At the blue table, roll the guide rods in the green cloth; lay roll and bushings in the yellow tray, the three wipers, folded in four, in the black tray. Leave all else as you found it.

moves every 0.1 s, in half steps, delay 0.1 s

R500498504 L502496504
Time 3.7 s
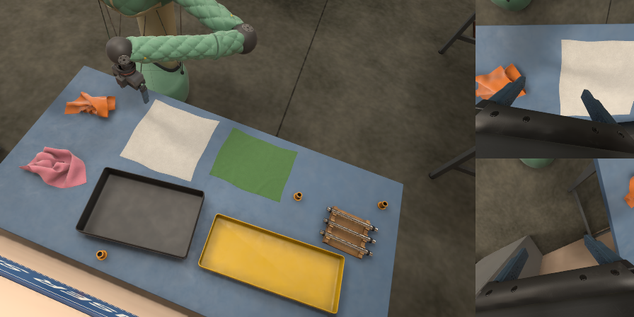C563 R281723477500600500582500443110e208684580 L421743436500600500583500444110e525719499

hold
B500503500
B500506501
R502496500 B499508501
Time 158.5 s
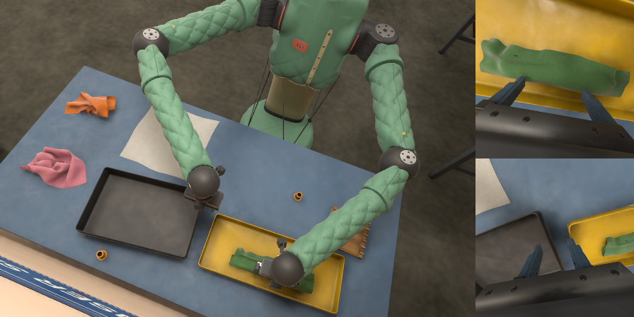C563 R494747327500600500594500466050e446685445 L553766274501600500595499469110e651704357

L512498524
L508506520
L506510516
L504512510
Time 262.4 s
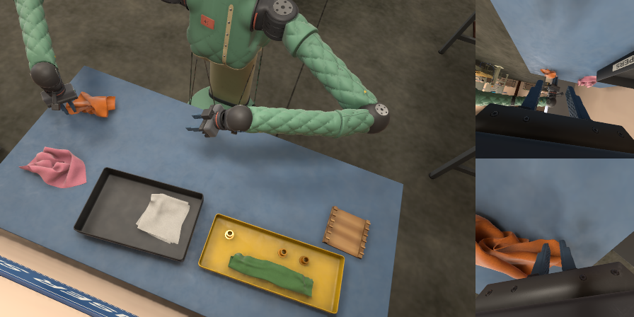C563 R349775433500600500413500451019e313698553 L477734402423558527467500406046e643716407

hold
R500500502500500500497
R500502502
R502502502500500500497
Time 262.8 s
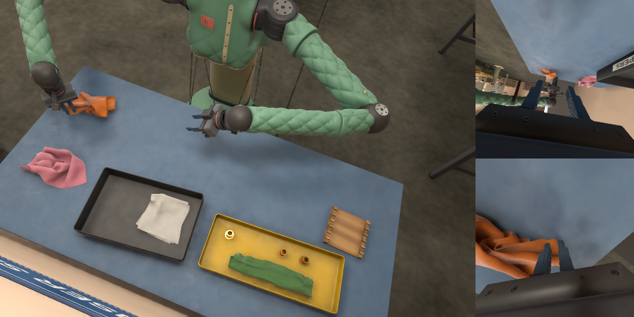C563 R349775433500600500413500451014e313698552 L477734401423558527467500406046e643716407

hold
R502502502500500500497
hold
R502502502500500500497
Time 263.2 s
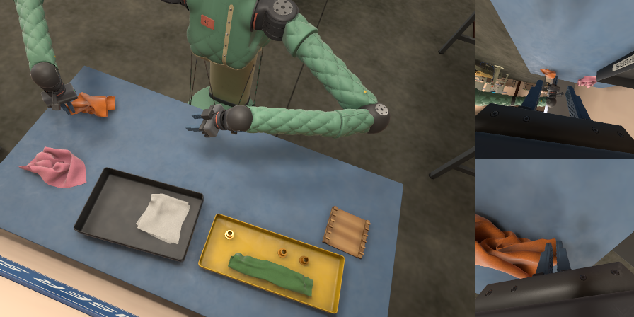C563 R349775433500600500413500451008e313698552 L477734401423558527467500406046e643716407

hold
R502500502500500500497
R502502502
hold
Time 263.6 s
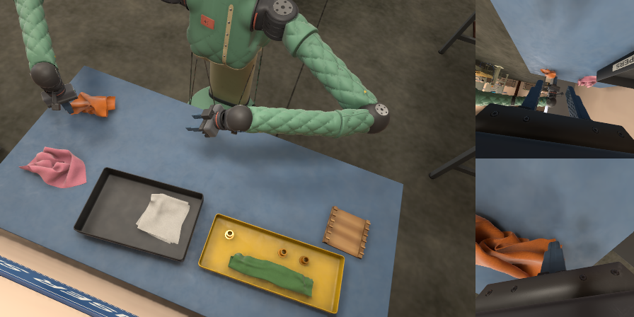C563 R349775433500600500413500451000e313698552 L477734401423558527467500406046e643716407

hold
hold
hold
hold
hold
hold
hold
R500500502
hold
R502502502
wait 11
R502500502
R502492502
R504478502
R506452500
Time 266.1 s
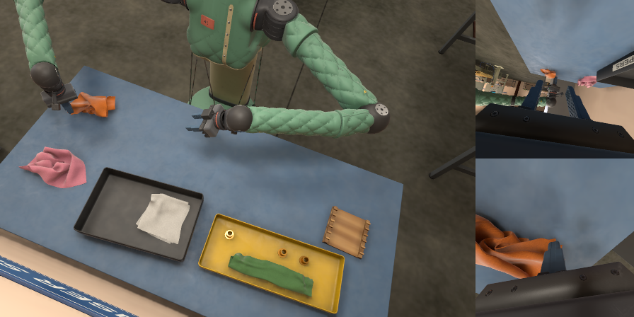C563 R349774433500600500413500451000e313698553 L477734401423558527467500406046e643716407

R508432500
R508424500
R506452502
hold
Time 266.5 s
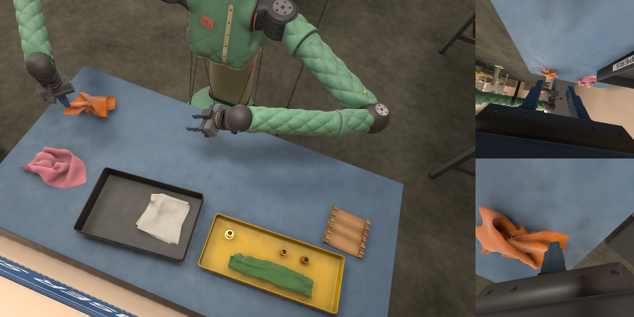C563 R350762433500600500413500451000e313696554 L477734402423558527467500406046e643716407

hold
R508496504500506500540
R516492508500512500540
R528486514500522500540
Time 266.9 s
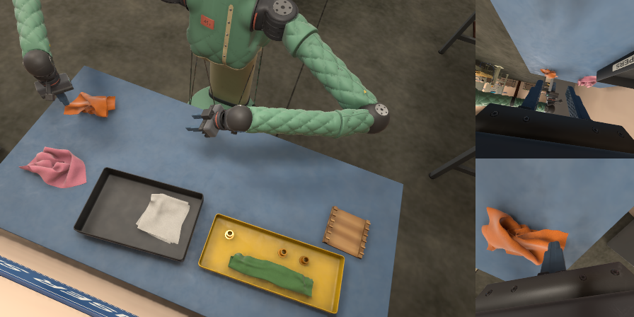C563 R351760433501600500412500453000e313696554 L477734401423558527467500406046e643716407

R540484519500530500540
R544484519500536500523
R544484519500538500500
R546484521500538500500
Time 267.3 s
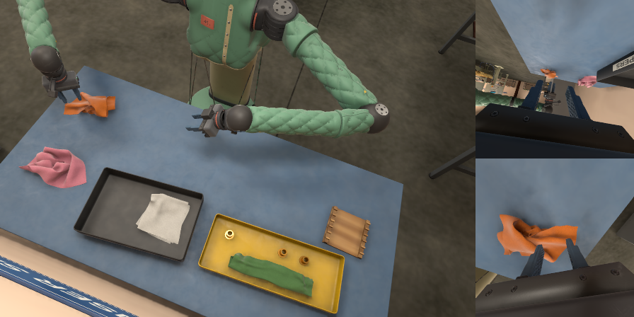C563 R358758436500600500404500471044e313695555 L477734402423558527467500406046e643716407

R546486521502536500500
R546490521502536500500e500490486
R548492521500536500500
R552496523500536500500
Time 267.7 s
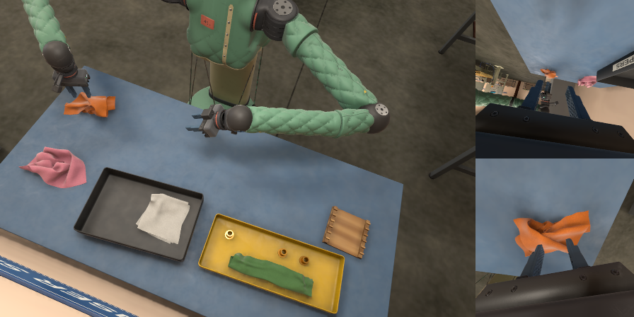C563 R367756440500600500400500499044e313694555 L477734401423558527467500406046e643716407

R552502525500536500500
R552504525500536500500
R554504525500538500500
R554502523500536500500
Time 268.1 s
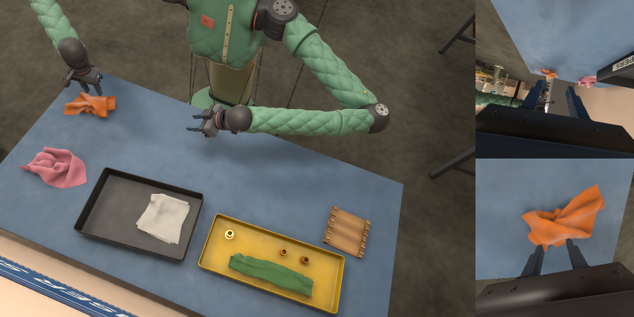C563 R378756445500600500403500526044e313694554 L477734401423558527467500406046e643716407

R550506523500534500500e502494476
R538516518500528500500e500494482
R528524514500520500500
R514524506
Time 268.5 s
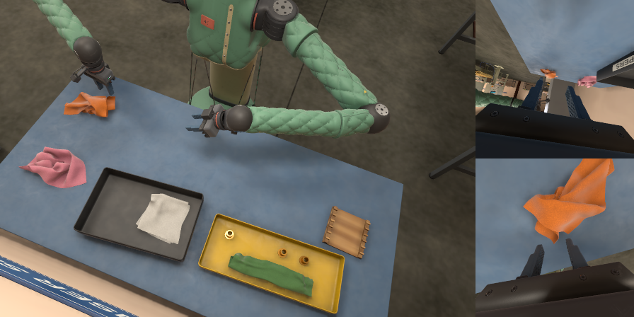C563 R388759450500600500413500549044e313693552 L477734401423558527467500406046e643716407

R506518502500502498500
hold
R502500502500500500500
hold
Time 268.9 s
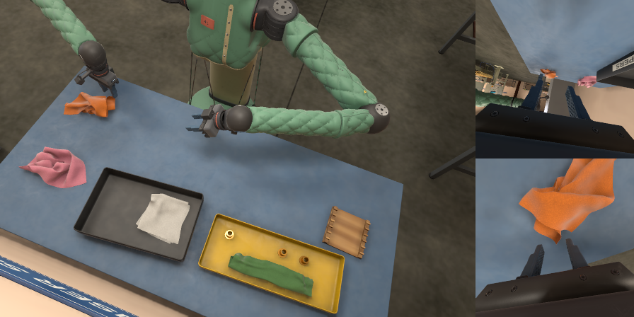C563 R389763450500600500415500553044e313695551 L477734401423558527467500406046e643716407

hold
R500502502
R500508502
R502520502
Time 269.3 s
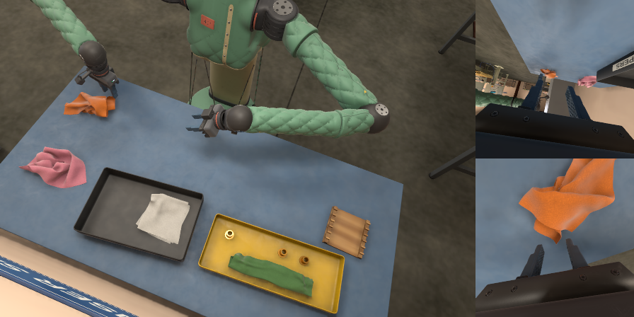C563 R389763451500600500415500553044e313695551 L477734401423558527467500406046e643716407

R502530504
R502532504
R502528502
R502524502
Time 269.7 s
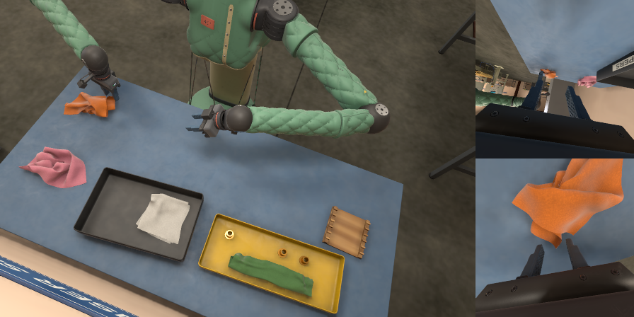C563 R389769451500600500415500553044e313697550 L477734401423558527467500406046e643716407

R502518502
R500510502
R502506502
R502502502
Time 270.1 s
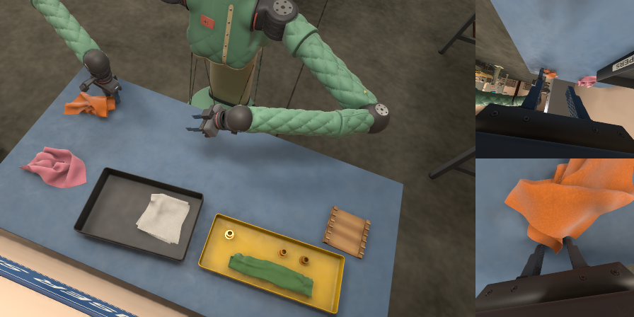C563 R389774451500600500415500552044e313698550 L477734401423558527467500406046e643716407

hold
hold
R502496502500500500497
hold
hold
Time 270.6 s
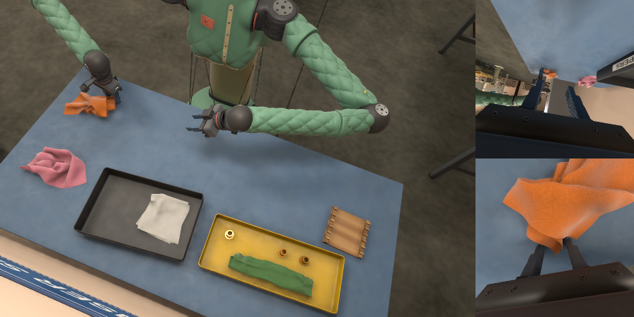C563 R389774451500600500415500552044e313699550 L477734401423558527467500406046e643716407

R500498500500500502497
hold
R502498502500500500497
hold
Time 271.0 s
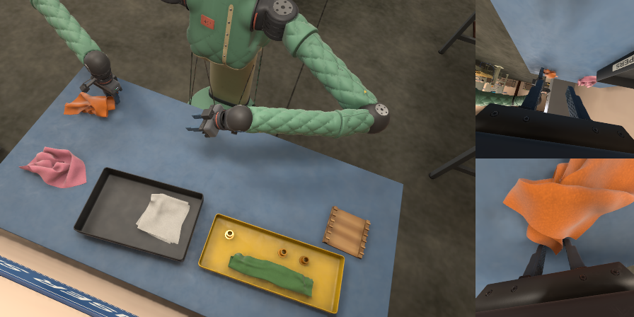C563 R389775451499600500415499552035e313699549 L477734401423558527467500406046e643716407

R502496502500500500497
hold
R500498500500500500497
hold
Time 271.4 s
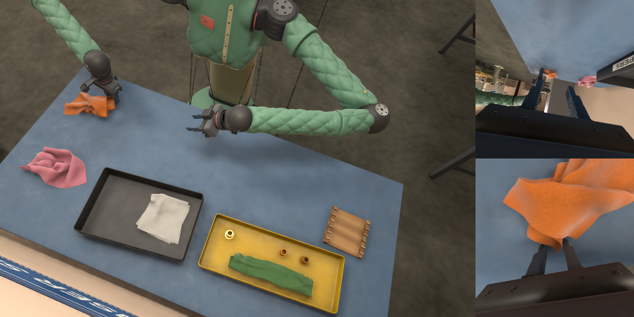C563 R389774451500600500415500552029e313699549 L477734401423558527467500406046e643716407

R502498502500500500497
hold
R502496502500500500497
hold
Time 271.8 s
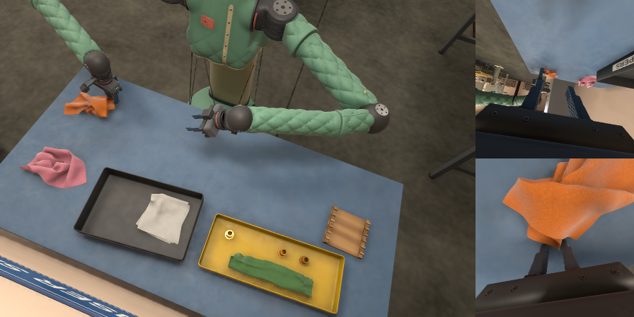C563 R389775451500600500415500552023e313699549 L477734401423558527467500406046e643716407

R500496502500500500497
hold
R502498500500500500497
hold
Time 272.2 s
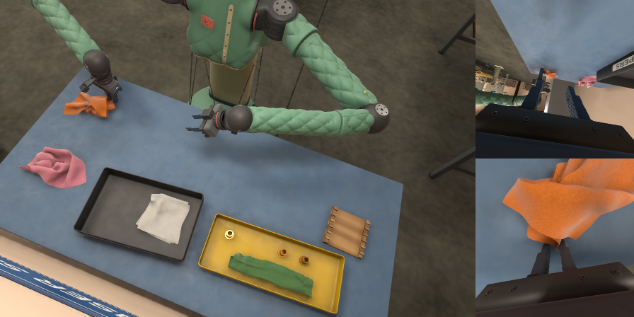C563 R389774451500600500415500553017e313699549 L477734401423558527467500406046e643716407

R502498502498500500497
hold
R502496502500500500497
hold
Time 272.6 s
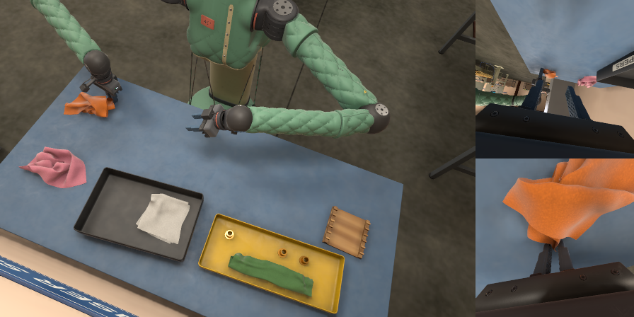C563 R389775451500600500415500553011e313699550 L477734401423558527467500406046e643716407

R500498500500500500497
R500498502
R502498502500500502497
R502496502
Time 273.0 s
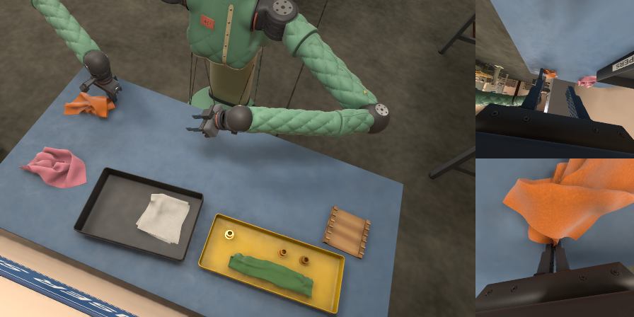C563 R389775451500600500415500553002e313699550 L477734401423558527467500406046e643716407

R502496502500500500500
hold
hold
R500498500500500500507
hold
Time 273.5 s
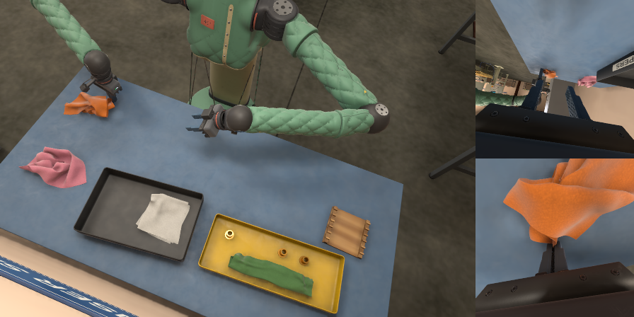C563 R389774451500600500415500552002e313699549 L477734401423558527467500406046e643716407

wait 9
R502498502
hold
hold
R500498502
hold
hold
R502498502500500500490
hold
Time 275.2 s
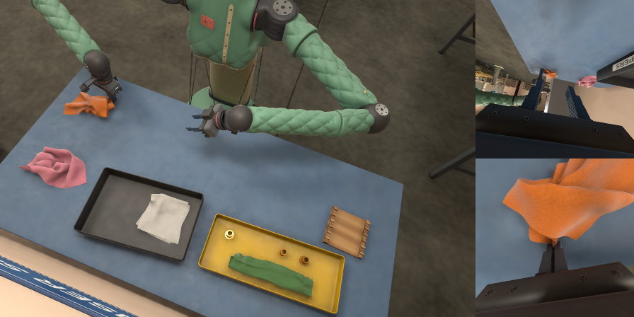C563 R389775451500600500415500552003e313699550 L477734401423558527467500406046e643716407

hold
R502496502
R500488500
R500476498e500488492
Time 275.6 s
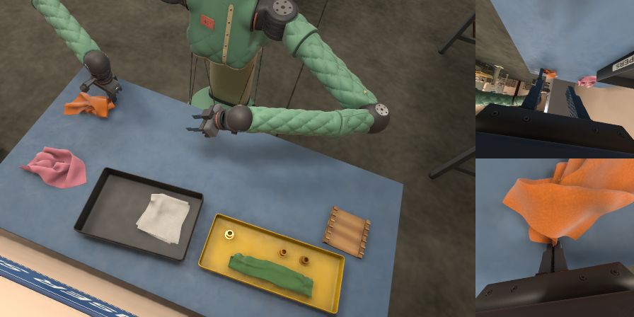C563 R389775451500600500415500552002e313699550 L477734401423558527467500406046e643716407

R498458498e500482496
R496442496500498500500e500480498
R496432492500494500500
R496430490500490500500
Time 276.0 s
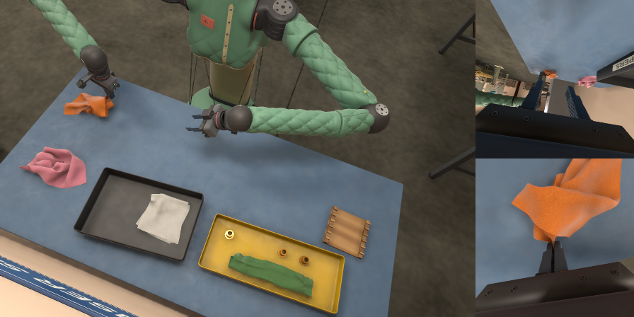C563 R389767450500600500415500552002e313696550 L477734401423558527467500406046e643716407

R496432488500486500500
R496432488500484500500
R496434490500482500500
R496434488500480500500e504474484
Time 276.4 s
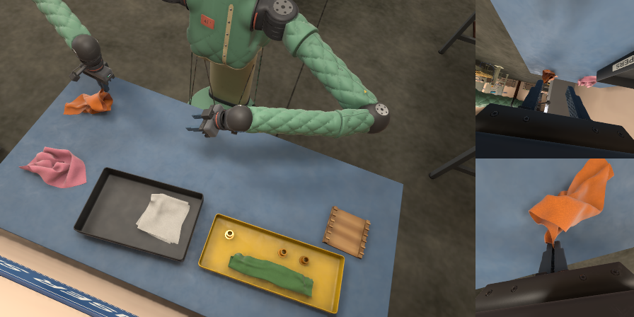C563 R387753448500600500410500544002e314692550 L477734401423558527467500406046e643716407

R500434488500480500500e504470482
R504432486500478500500
R506434484500476500500
R510436484500474500500
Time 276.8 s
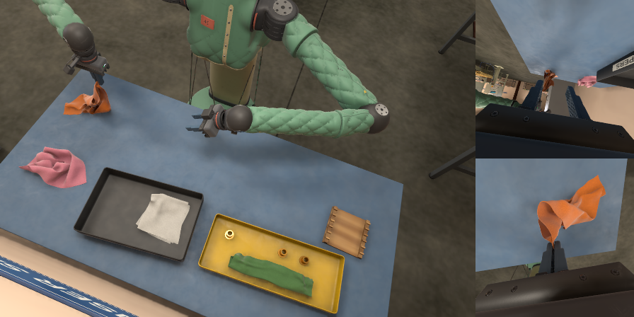C563 R387739445500600500404500529002e314686548 L477734401423558527467500406046e643716407

R514436482500472502500
R518436482500470500500
R520436480500470500500e511468458
R520436480500470500500
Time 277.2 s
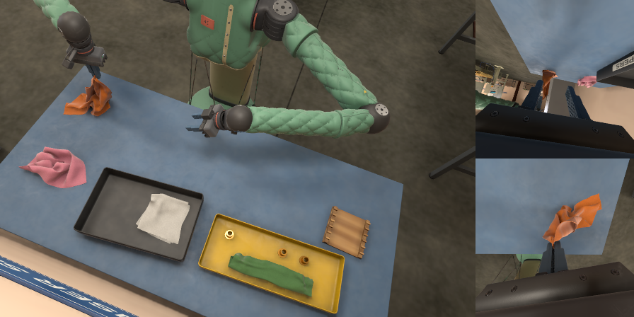C563 R390726441500600500400500509002e316682542 L477734401423558527467500406046e643716407

R520436482500470500500
R518438482500470500500
R520440480500470500500
R522440480500470500500e515470458
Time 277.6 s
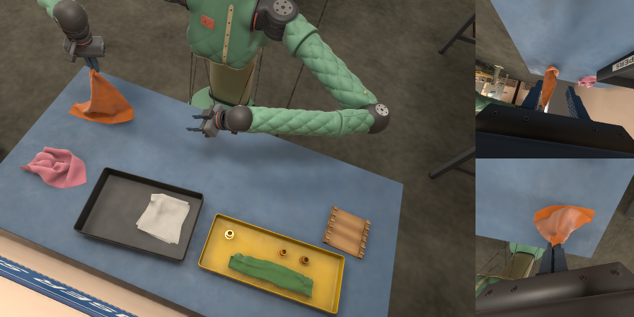C563 R394712436500600500401500487002e318675536 L477734401423558527467500406046e643716407

R526442480500468500500
R528444480500468500500
R532450480500468500500
R534454480498468500500
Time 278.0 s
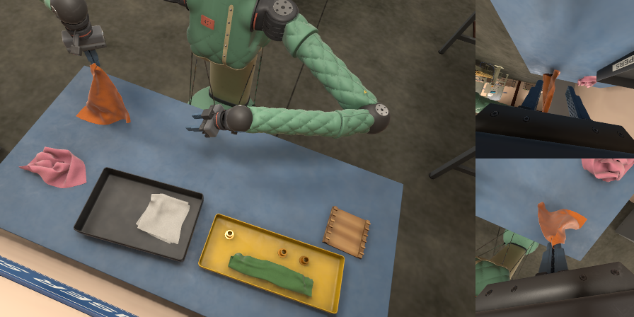C563 R399700432500600500407500464002e321669528 L477734401423558527467500406046e643716407

R534454480498466500500
R534454478500466500500
R534456478500468500500e523476452
R536456480500466500500e525474452
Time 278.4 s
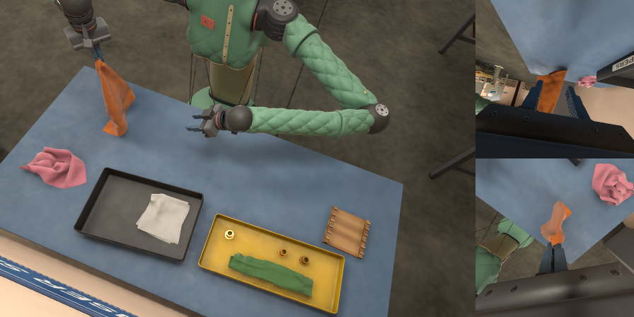C563 R406691427500600500418500442002e325664519 L477734401423558527467500406046e643716407

R534456482500468500500
R534456480500468500500
R534458478500468500500
R534458480500466500500
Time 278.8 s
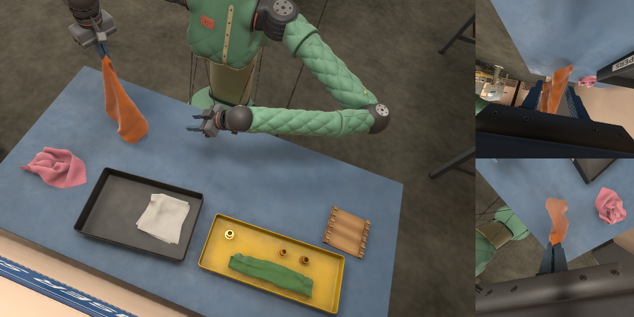C563 R414682422500600500435500424002e330659511 L477734401423558527467500406046e643716407

R534456480498466500500
R534456480498468500500e530468464
R528462484500474500500e530454480
R522470490500478500500e524468482
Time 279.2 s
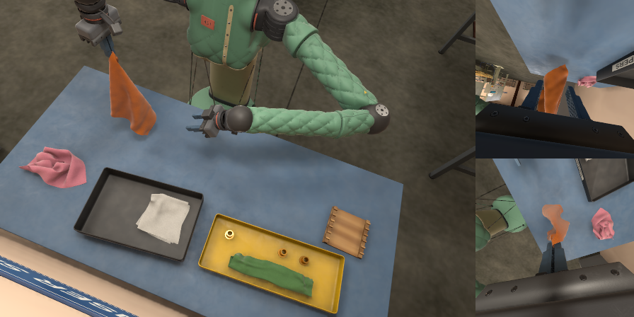C563 R421673417500600500455500411002e336654503 L477734401423558527467500406046e643716407

R514480494498484498500
R506488498500492498500
R500492500500496500500
R500496502
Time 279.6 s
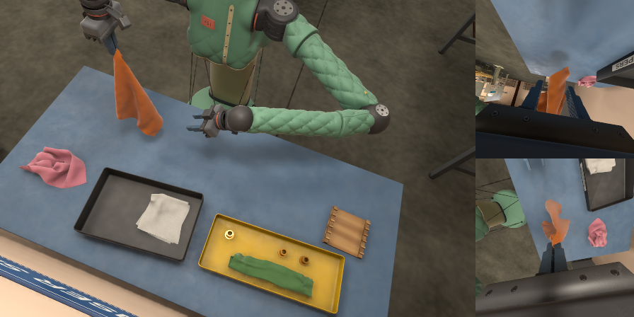C563 R425669415500600500466500406002e339649501 L478734401423558527467500406046e643716407

hold
hold
hold
hold
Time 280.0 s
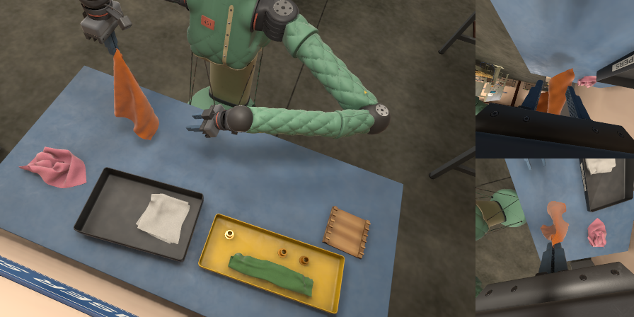C563 R425669415500600500467500406002e339649501 L477734401423558527467500406046e643716407

R496498504
hold
hold
hold
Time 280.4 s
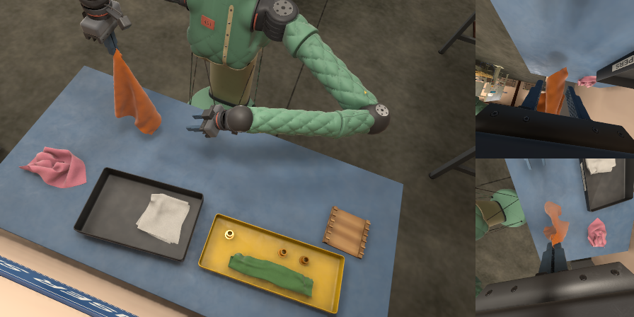C563 R425669415500600500467500406002e339649501 L477734401423558527467500406046e643716407

hold
R498498504
hold
hold
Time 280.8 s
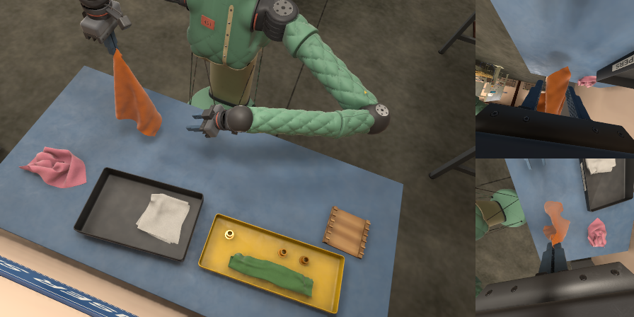C563 R425669415500600500467500406002e339649501 L477734401423558527467500406046e643716407

hold
hold
hold
hold
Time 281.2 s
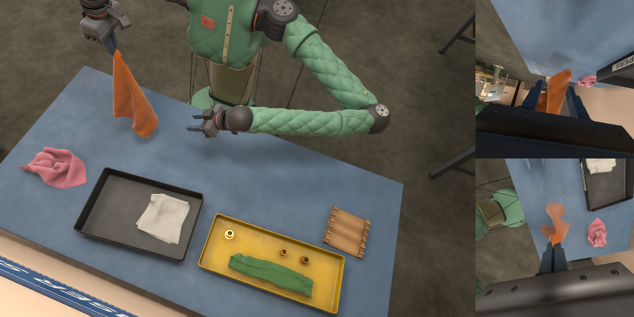C563 R425669415500600500467500406002e339649501 L477734401423558527467500406046e643716407

hold
hold
hold
hold
